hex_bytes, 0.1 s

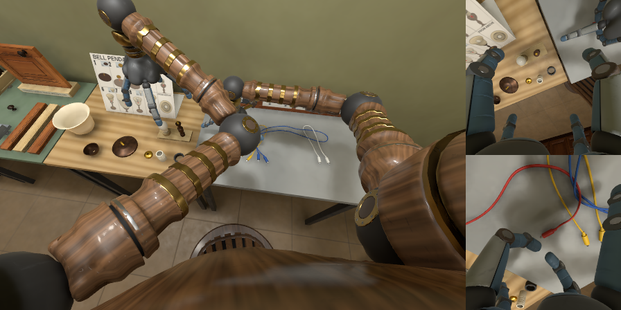R -6 752 524, -2 100 0, -24 -1 -97, 18, tips 0 -19 163, 146 0 158, 0 19 163, -144 0 160. L -275 512 514, 0 100 0, 98 0 18, 195, tips 0 110 179, 110 0 179, 0 -110 179, -110 0 179. Base. Camera 799, 0 88 47, 100 0 0

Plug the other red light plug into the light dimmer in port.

87F7F88448057F88E4E7D800800800800800800800800800800800800800800800800800800000800800800800800800800800800800800800800800800
